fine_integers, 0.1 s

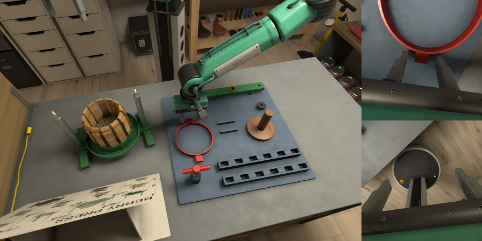R 402 -135 330, 0 0 -100, 0 -100 0, 110. L 485 312 39, -1 0 -100, 46 -89 0, 48. Base. Camera 922 426 684, -53 -18 -83, -30 95 -2
40173,-13478,33027,31401,-5,-35,11000,48507,31207,3941,30497,7501,-192,4800,0,0,0

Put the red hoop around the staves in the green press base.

40185,-13502,33017,31408,-7,-21,11000,48470,31207,2785,30488,7515,-155,4800,11,-6,-2
